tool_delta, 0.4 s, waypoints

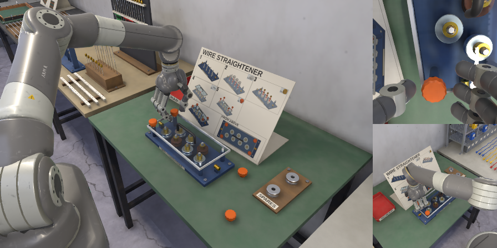R -72 635 943, 0 100 0, -87 0 -49, 47, tips 0 -36 175, 30 34 178, 0 34 179, -30 33 178. Base. Camera 725, -2 60 80, 100 4 0

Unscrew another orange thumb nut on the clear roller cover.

R500500500500500500467t500507501i500487500m500491500r500487500 B500500500
